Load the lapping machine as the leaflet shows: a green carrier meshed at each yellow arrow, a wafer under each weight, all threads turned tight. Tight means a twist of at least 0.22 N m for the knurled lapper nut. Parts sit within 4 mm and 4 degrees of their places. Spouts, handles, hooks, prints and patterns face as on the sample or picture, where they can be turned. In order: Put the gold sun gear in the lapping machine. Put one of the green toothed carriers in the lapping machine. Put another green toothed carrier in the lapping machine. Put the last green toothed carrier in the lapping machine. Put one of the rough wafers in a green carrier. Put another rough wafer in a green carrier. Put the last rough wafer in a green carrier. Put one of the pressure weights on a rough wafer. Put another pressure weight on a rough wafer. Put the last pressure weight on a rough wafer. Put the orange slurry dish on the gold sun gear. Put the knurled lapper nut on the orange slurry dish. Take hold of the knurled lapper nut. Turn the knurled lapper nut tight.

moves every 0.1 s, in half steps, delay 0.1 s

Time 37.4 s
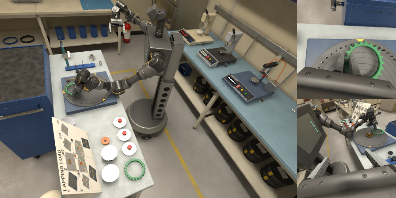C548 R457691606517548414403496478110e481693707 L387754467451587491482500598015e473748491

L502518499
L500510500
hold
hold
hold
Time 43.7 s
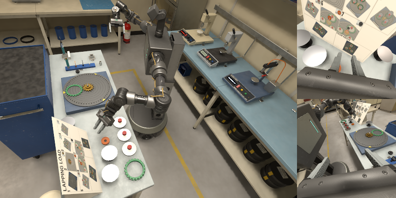C548 R457691606517548414403496478110e481693707 L454736379453573451428500569030e547680405

L591534428509474492500e541482505
L584532435509476492500e531480506
L569526445509480495500e525484505
L562524453509482495500
L564526452509482495500
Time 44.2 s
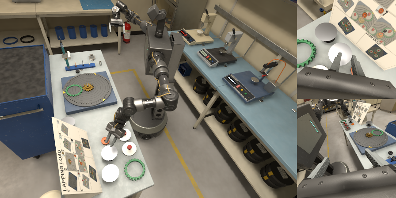C548 R457691606517548414403496478110e480693707 L475744362467580449416500554030e557675406

L576530441510478494500
L585534434510476494500
L587536432509476495500
L575530440507480496500
L561524454506484498500
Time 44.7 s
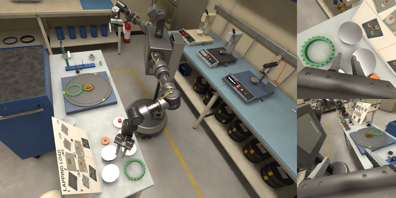C548 R457691606517548414403496478110e480693707 L494752348480585451407500537030e560673407

L537516472503490497500
L518508487500494500500
L505502496
hold
hold
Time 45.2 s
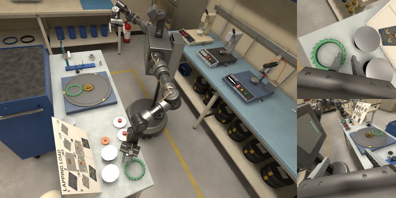C548 R457691606517548414403496478110e480693707 L503755341485587452404500529030e560673407

hold
L500510500
L502522499
L502538499500500497500
L502548499
L500548500
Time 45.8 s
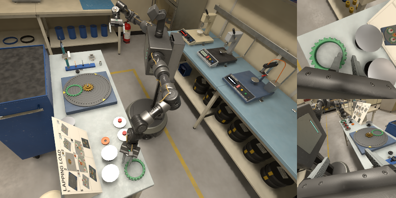C548 R457691606517548414403496478110e480693707 L503759341485587452404500529030e559674406

L500538500
L500522500
L500510500
L501504502
hold
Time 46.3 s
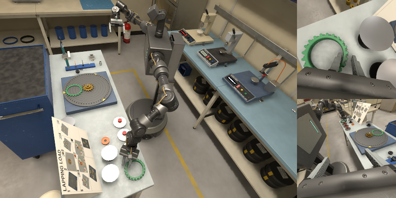C548 R457691606517548414403496478110e480693707 L503767340486587452404501529030e556677406

hold
hold
L500500500500500500469
hold
hold
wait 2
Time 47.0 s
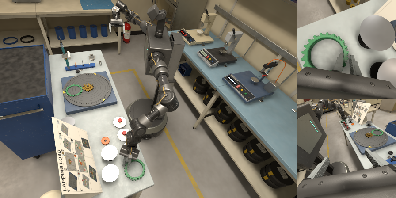C548 R457691606517548414403496478110e480693707 L503768340486587452404501529016e556677406

L500498500
L500492500
L500482500
L496470511500504500500
L488464529500508500500
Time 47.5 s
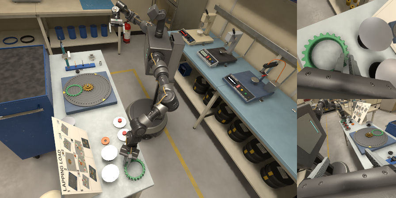C548 R457691606517548414403496478110e480693707 L503766340486587452404501529015e556676406

L477456551500514500500
L470452570500518500500e529482507
L462448582500522500500
L455446590500526500500
L452448598500530500500
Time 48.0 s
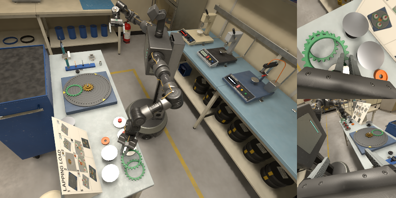C548 R457691606517548414403496478110e480693707 L496754356479587454410501543015e563672408

L447452602502532499500
L444462604503532500500
L443474606503534500500
L442486609500534500500
L442496611500536500500
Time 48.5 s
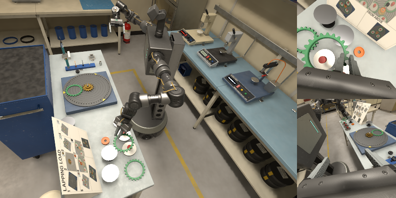C548 R457691606517548414403496478110e480693707 L482745381468587462425500566015e564669408

L442504611500536500500
L442508611502536499500
L443510613502536499500
L446510613500536500500
L449510613500536500500
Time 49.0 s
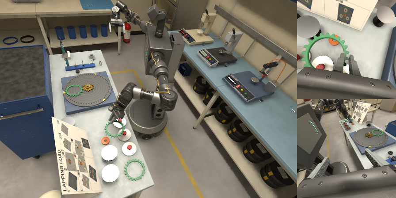C548 R457691606517548414403496478110e480693707 L468746409458587474448501586015e554675406

L450510615500536500500
L450508615500534500500
L450508612500534500500e407558505
L450506612500534500500e402540511
L452506616500534500500e398518515
